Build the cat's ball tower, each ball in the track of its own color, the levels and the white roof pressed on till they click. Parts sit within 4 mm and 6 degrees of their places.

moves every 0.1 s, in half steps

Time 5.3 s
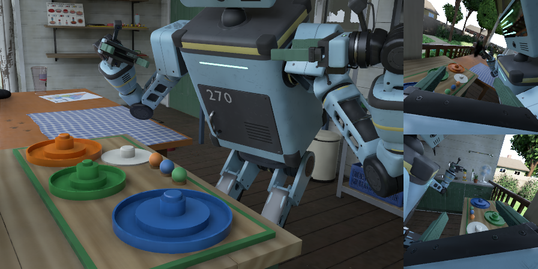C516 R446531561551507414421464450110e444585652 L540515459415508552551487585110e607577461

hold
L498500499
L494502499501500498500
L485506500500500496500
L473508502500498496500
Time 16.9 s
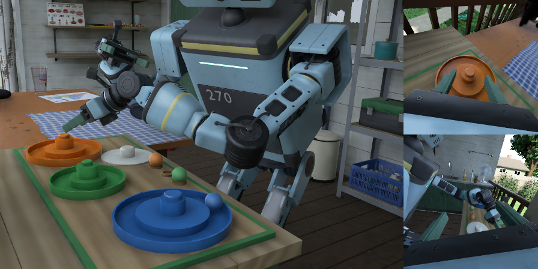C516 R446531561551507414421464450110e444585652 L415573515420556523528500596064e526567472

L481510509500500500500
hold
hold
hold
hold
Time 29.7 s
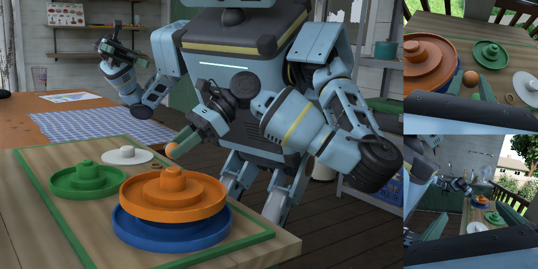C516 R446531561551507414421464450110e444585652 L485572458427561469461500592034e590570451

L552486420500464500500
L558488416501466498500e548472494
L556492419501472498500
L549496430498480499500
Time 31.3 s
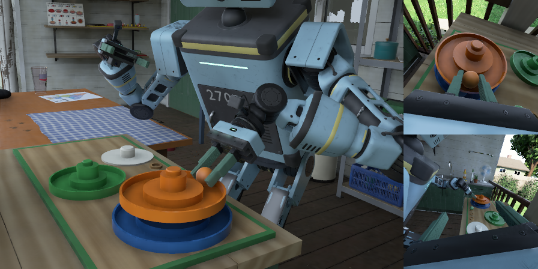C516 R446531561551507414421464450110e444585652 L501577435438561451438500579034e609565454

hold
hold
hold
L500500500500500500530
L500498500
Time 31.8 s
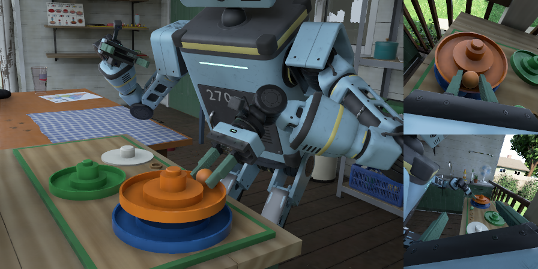C516 R446531561551507414421464450110e444585652 L502578435438561451438500579044e609565454

hold
hold
L499492502
L498480506
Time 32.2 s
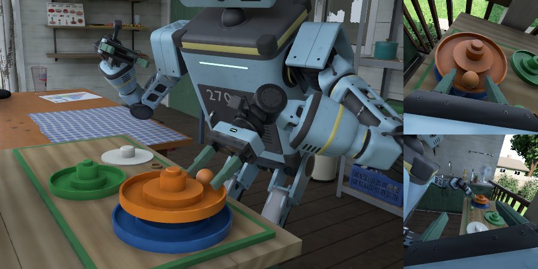C516 R446531561551507414421464450110e444585652 L502577435438561451438500579064e609565454

L480468517500502500500
L453460534500508500500e439504480
L427464545499516502500e419508481
L412474549499524502500e414512487
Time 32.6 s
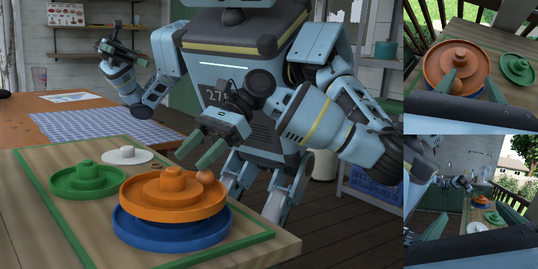C516 R446530561551507414421464450110e444585652 L492569441435561455443500582064e597566450

L404488553499530502500e416514493
L404496553498534504500
L405502551498536504500
L405504549500536504500
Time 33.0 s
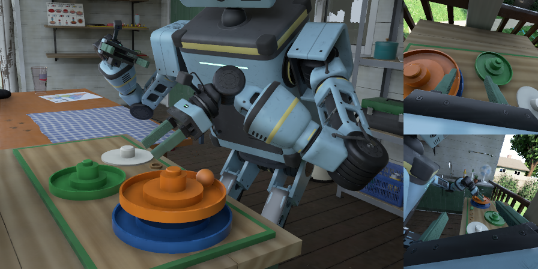C516 R446531561551507414421464450110e444585652 L472568453425559472465500594064e580569450

L405510549500536504500
L405514549498534504500
L412518543498526504500
L425520533499518502500e444500513
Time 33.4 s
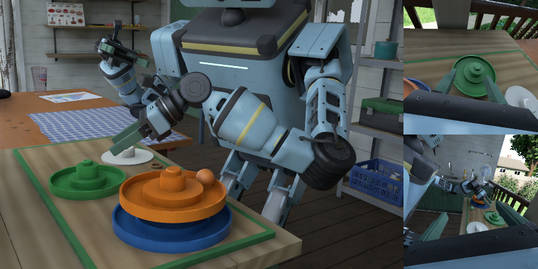C516 R446531561551507414421464450110e444585652 L451571463419557490488500599064e564570452

L444520524499512502500
L467516512
L483514504
hold
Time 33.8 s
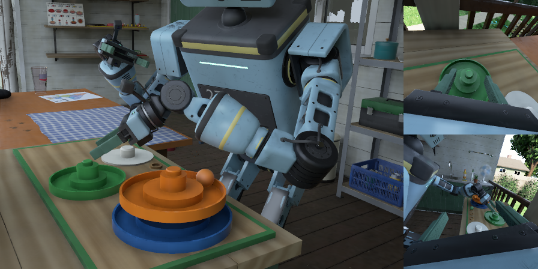C516 R446531561551507414421464450110e445585652 L443574466418557494493500600064e558570454

hold
hold
L496510498
L490520498
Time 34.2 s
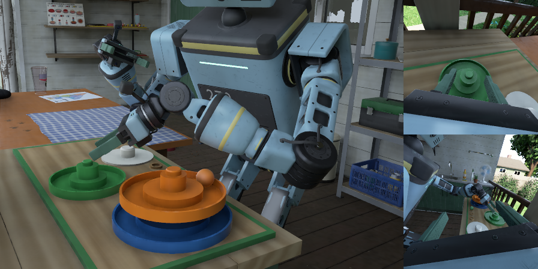C516 R446531561551507414421464450110e445585652 L442575466418557494493500600064e558571455

L482534497501500498500
L477542497
L477540497
L482532497
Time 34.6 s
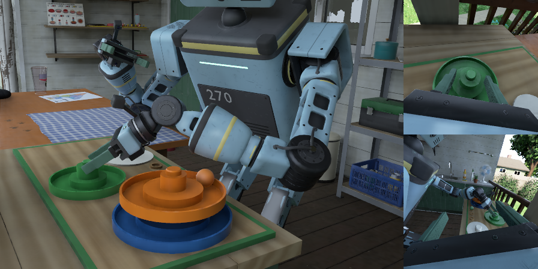C516 R446531561551507414421464450110e445585652 L438583465418557494493500600064e555574457

L490522498
L493514501
hold
hold
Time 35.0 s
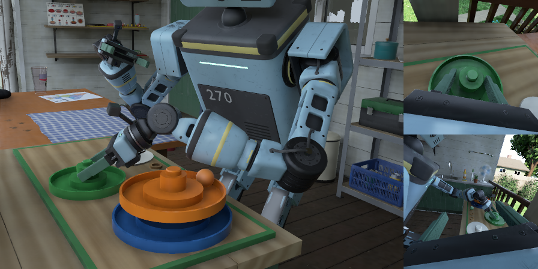C516 R446531561551507414421464450110e445585652 L436587465418557494493500600064e554575458

L501500498
hold
hold
hold
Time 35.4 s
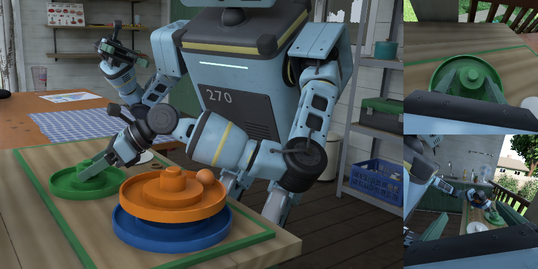C516 R446531561551507414421464450110e445585652 L436587465418557494493500600064e555575458

L500500500501500498472
hold
hold
hold
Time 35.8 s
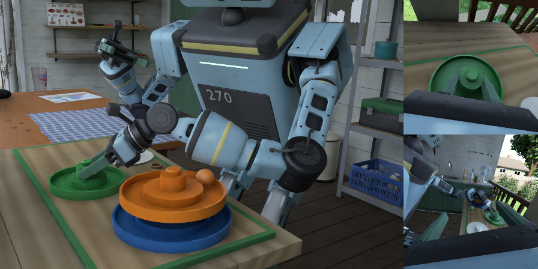C516 R446531561551507414421464450110e445585652 L436586465419558494493499600046e554574458

L500492500
L502478501
L509454495499498502500
L520432483500496500500
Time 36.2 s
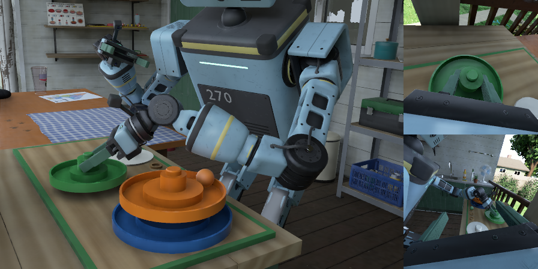C516 R446531561551507414421464450110e445585652 L438580464419558494492500600046e554573457

L534418471500492500500
L550420460500486500500
L561430450502482501500e539468469
L567440444500480500500e547470470
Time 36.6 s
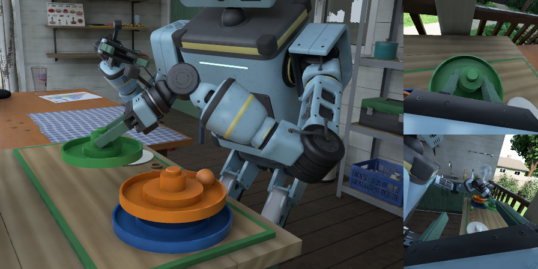C516 R446531561551507414421464450110e445585652 L449564455420558485481499598046e560566451

L572450439500478500500e551476476
L575458436500476500500e556480480
L578466435500476500500e560482482
L580472434500478500500e565482486
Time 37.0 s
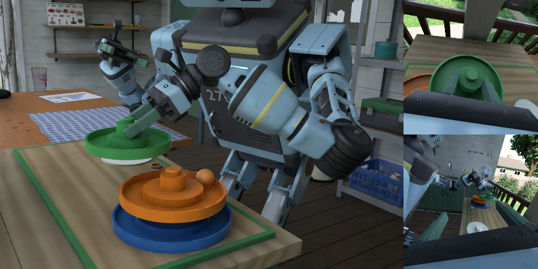C516 R446531561551507414421464450110e445585652 L465555441423557471464500593046e572561447

L581478432500480500500
L580488434500482500500
L574500438500484500500
L563510449500488500500
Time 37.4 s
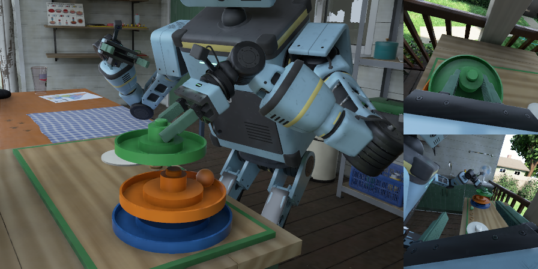C516 R446531561551507414421464450110e445585652 L482553428428557462453499588046e587559446

L545518465
L523520482
L508516492
hold
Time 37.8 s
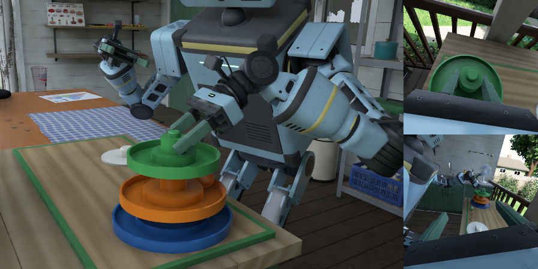C516 R446531561551507414421464450110e445585652 L487557424428558461452499588046e595559447

hold
hold
L500506500
L500514500
L500516500
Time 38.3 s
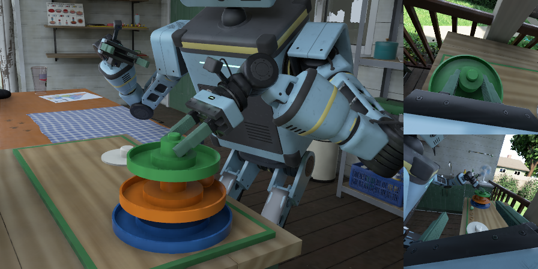C516 R446531561551507414421464450110e445585652 L487558424428558461452500588046e595560447

L500514500
L500514500
L502516501
L502520501
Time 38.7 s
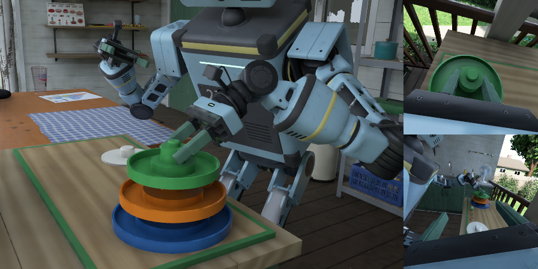C516 R446531561551507414421464450110e445585652 L487562424428558461452500588046e596561448

L500522500
L500528500501500498500
L500534500
L500536500
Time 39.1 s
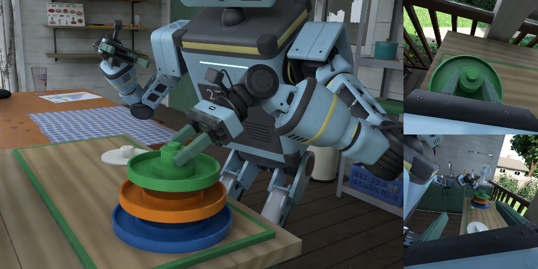C516 R447530561551507414421464450110e445585652 L487562424427556460452500588046e597562449

L500534500
L500524500
L502512501
L502506501
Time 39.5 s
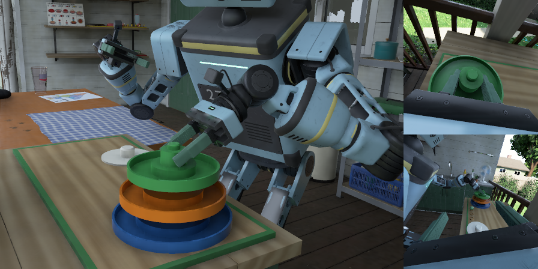C516 R446531561551507414421464450110e445585652 L487562424427556460452500588046e597562449

L502502501
hold
hold
L502502501503498497516
hold
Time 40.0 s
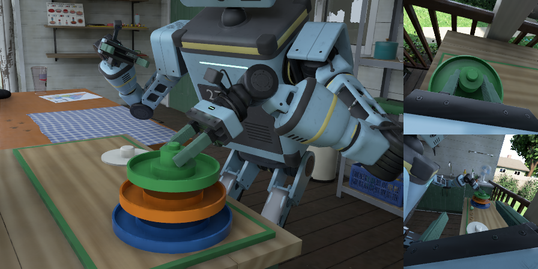C516 R446530561551507414421464450110e445585652 L487562424428556460452500588047e597562448

hold
hold
L500492500
L502478501e497484492
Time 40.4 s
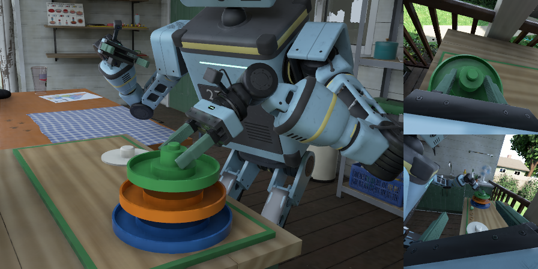C516 R446530561551507414421464450110e445585652 L487562424428558461452500587062e596562448

L507458514501504498500
L514440534501510498500
L517444562501518498500
L518472586499526497500
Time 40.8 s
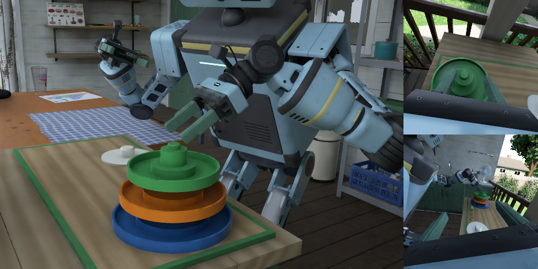C516 R446530561551507414421464450110e444585652 L489551431426559466458500591062e597556446

L517504594499532497500
L515528593501536498500
L513542588501536498500
L509552582501536498500
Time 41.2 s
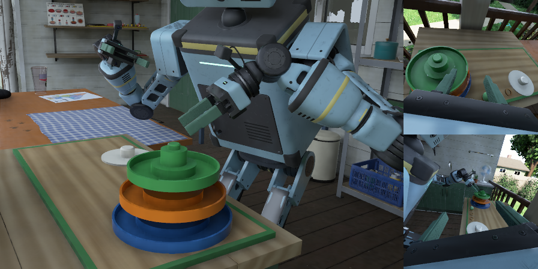C516 R446530561551507414421464450110e444585652 L493555451421560485482501598062e603557448

L506560579502536496500
L506568579502534496500e524516515
L503570569501528498500
L501566553501522498500
